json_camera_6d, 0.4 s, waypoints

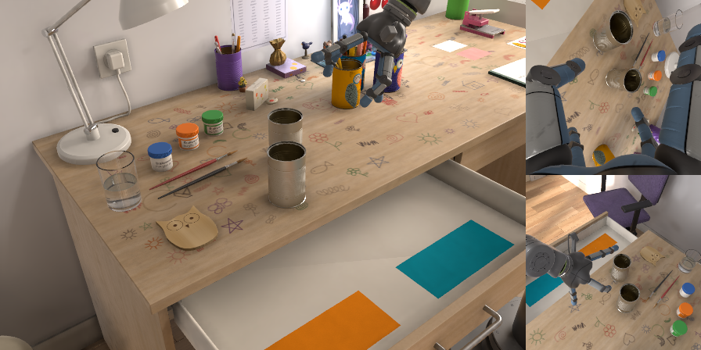R 164 -179 1025, -57 78 28, -49 -59 65, 104, tips 0 -63 147, 111 0 132, 0 57 147, -111 0 132. Camera 625, -3 -83 -56
{"arm": {"position": [0.164, -0.179, 1.025], "rotation": [-0.665, -0.229, -0.711, -0.488, -0.588, 0.645], "gripper": 0.104, "thumb": [0.000, -0.063, 0.147], "index": [0.111, 0.000, 0.132], "middle": [0.000, 0.057, 0.147], "ring": [-0.111, 0.000, 0.132]}}

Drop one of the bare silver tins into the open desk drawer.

{"arm": {"position": [0.070, -0.145, 1.091], "rotation": [-0.599, -0.624, -0.501, -0.110, -0.555, 0.824], "gripper": 0.102, "thumb": [0.000, -0.059, 0.147], "index": [0.115, 0.000, 0.129], "middle": [0.000, 0.059, 0.147], "ring": [-0.115, 0.000, 0.129]}}
